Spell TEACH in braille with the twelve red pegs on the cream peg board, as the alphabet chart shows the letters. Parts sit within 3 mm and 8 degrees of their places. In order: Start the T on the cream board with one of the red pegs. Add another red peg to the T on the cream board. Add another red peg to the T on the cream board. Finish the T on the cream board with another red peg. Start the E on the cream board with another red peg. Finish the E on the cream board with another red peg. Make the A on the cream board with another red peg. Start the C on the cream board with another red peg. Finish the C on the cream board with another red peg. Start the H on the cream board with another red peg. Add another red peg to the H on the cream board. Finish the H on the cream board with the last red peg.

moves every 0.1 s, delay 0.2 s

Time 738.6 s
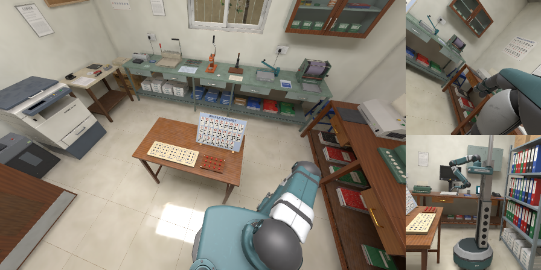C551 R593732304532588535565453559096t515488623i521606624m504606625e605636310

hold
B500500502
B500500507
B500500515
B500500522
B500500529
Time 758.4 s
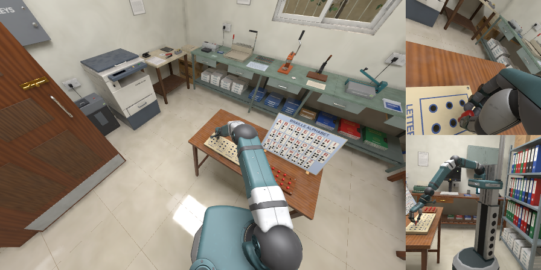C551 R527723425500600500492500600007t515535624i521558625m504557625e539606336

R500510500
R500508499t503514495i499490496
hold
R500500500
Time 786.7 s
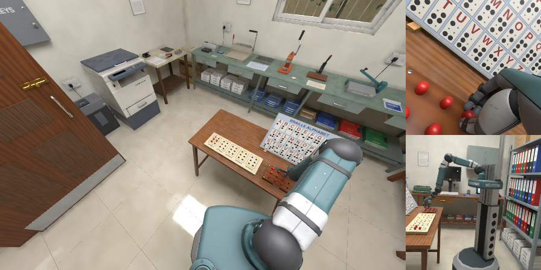C551 R643731348500600500573500568012t515533624i522560626m504559626e606593308

Rt500507498i499494498m500497498
R499500499t501512495i499490496m500496497
R499494499t501513495i499489496m500495497
R500488500
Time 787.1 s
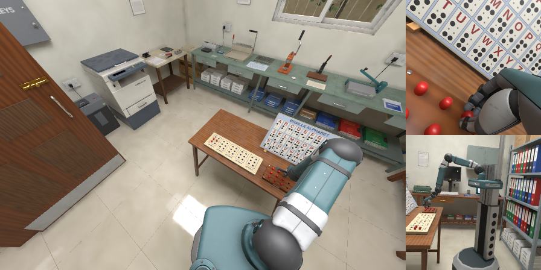C551 R643731348500600500573500568009t515534625i521558626m504558626e606594308

R500483500
R499480500t500507498i500493498m500497499
R497478501500499500500t500508498
R494478505500498500500
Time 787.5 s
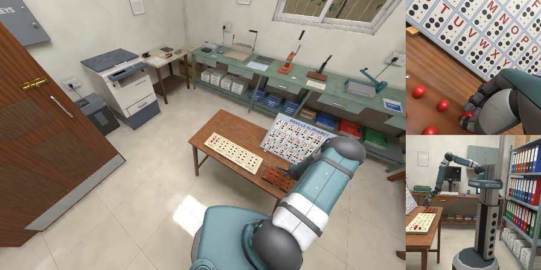C551 R643726348500600500573500568008t515534624i521557625m504557625e605590307

R481484515500495500500
R467492525500491500500
R459498531500489500500
R457499533500489500500
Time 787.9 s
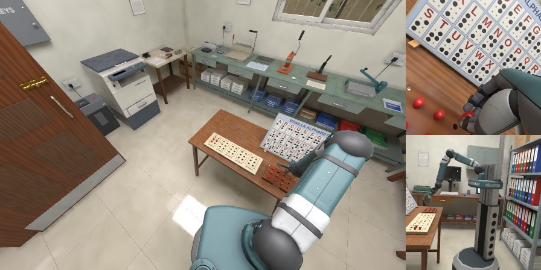C551 R639718351500600500571499571008t515534624i521557626m504557625e601582307

R456499532500489501500
R456500532500489501500t501510497
R456500533500489500500
R455500534500489500500t500509497
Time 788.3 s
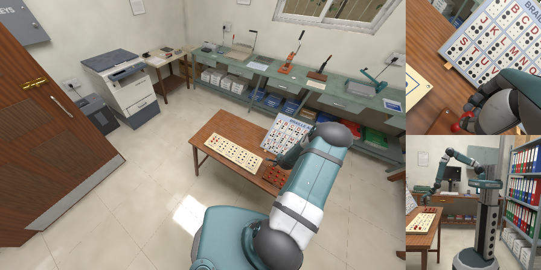C551 R621717363500600500558500581008t515534624i521557626m504557625e591581315

R455500533500489500500
R455500533500489500500
R455500533500489500500t501510497
R455500532500490500500
